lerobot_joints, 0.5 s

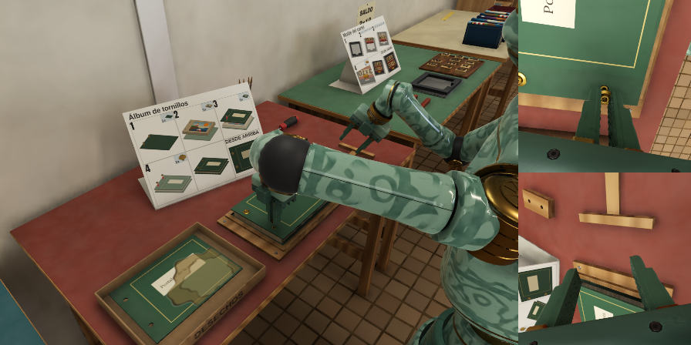R joints 41 21 -26 121 78 -139 -10, 524 -174 954, 51 8 -85, -84 -16 -52, 54. L joints 114 31 -127 90 125 -73 156, 532 197 897, -1 0 -100, -100 10 1, 10. Torso joints 300. Base. Camera 61 764 1554, 55 -61 -57, -75 -66 -3
{"right_j1.pos": 41.2, "right_j2.pos": 20.6, "right_j3.pos": -25.7, "right_j4.pos": 120.6, "right_j5.pos": 78.1, "right_j6.pos": -139.5, "right_j7.pos": -9.6, "right_grip.pos": 49, "left_j1.pos": 113.9, "left_j2.pos": 30.6, "left_j3.pos": -126.9, "left_j4.pos": 89.9, "left_j5.pos": 125.4, "left_j6.pos": -72.8, "left_j7.pos": 155.8, "left_grip.pos": 9, "t1.pos": 300.0, "forward.pos": 0.0, "left.pos": 0.0, "turn_left.pos": 0.0}

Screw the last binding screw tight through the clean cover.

{"right_j1.pos": 41.2, "right_j2.pos": 20.6, "right_j3.pos": -25.7, "right_j4.pos": 120.5, "right_j5.pos": 78.1, "right_j6.pos": -139.5, "right_j7.pos": -9.7, "right_grip.pos": 49, "left_j1.pos": 111.7, "left_j2.pos": 30.3, "left_j3.pos": -127.2, "left_j4.pos": 89.2, "left_j5.pos": 123.2, "left_j6.pos": -70.9, "left_j7.pos": 155.5, "left_grip.pos": 0, "t1.pos": 300.0, "forward.pos": 0.2, "left.pos": 0.0, "turn_left.pos": 0.0}
